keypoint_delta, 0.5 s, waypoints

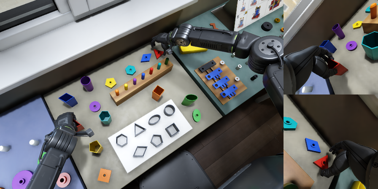R 122 734 544, 0 100 0, -72 0 69, 62, tips 13 2 105, 20 77 105, 5 77 105, -9 34 55, -18 33 50. L -233 697 147, 0 100 0, 44 0 -90, 25, tips 13 -22 104, 21 -61 105, 3 -58 104, -8 -34 51, -18 -34 46. Base. Camera 1535, 4 93 37, 100 -5 0

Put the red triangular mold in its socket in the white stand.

R500500500503500497496500503t500500500i500500500m500501500r500500500l500500500 L506465500496500511506500488t501491498i499507499m502504500r500499497l500499496
